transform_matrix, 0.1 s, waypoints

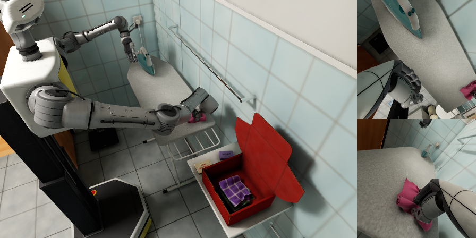R 715 0 36, 0 6 -100, 2 100 6, 1, tips 18 44 133, 25 60 134, 7 61 134, -11 57 132. L 503 483 261, 0 -93 -38, 1 -38 93, 22, tips 15 -31 134, 25 -69 136, 7 -70 135, -11 -70 131. Base. Camera 283 -881 999, 24 67 -70, 92 -39 -6
right matrix: -1.000 0.018 -0.005 0.715 0.018 0.998 0.060 0.000 0.006 0.060 -0.998 0.036; gripper: 0.001; thumb: 0.018 0.044 0.133; index: 0.025 0.060 0.134; middle: 0.007 0.061 0.134; ring: -0.011 0.057 0.132
left matrix: 1.000 0.007 -0.003 0.503 -0.001 -0.376 -0.927 0.483 -0.007 0.927 -0.376 0.261; gripper: 0.022; thumb: 0.015 -0.031 0.134; index: 0.025 -0.069 0.136; middle: 0.007 -0.070 0.135; ring: -0.011 -0.070 0.131
base: 0.000 0.000 0.000

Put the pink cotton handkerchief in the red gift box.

right matrix: -1.000 0.029 0.000 0.715 0.029 0.998 0.059 0.001 0.002 0.059 -0.998 0.045; gripper: 0.000; thumb: 0.017 0.052 0.130; index: 0.024 0.055 0.132; middle: 0.006 0.058 0.133
left matrix: 1.000 0.007 -0.003 0.503 0.000 -0.380 -0.925 0.484 -0.008 0.925 -0.380 0.261; thumb: 0.015 -0.032 0.134
